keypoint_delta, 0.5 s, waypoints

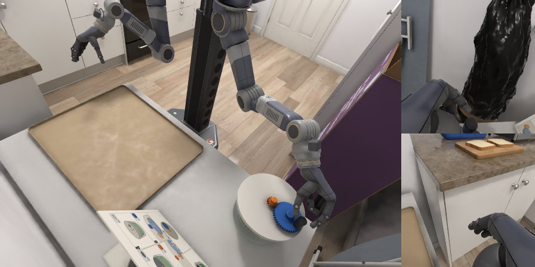R -401 567 845, 5 86 -51, -100 7 2, 96, tips 15 -12 123, 21 106 124, 4 106 125, -13 107 122, -28 104 102. L 360 546 209, -41 64 -65, -84 1 54, 18, tips 15 -23 124, 15 -70 125, 6 -43 74, -10 -40 66, -22 -39 59. Base. Camera 726, 11 75 65, 99 -14 0

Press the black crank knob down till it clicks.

R500500500 L501493501500498500491501505t500495500i500504500m500500500r500500500l500500500
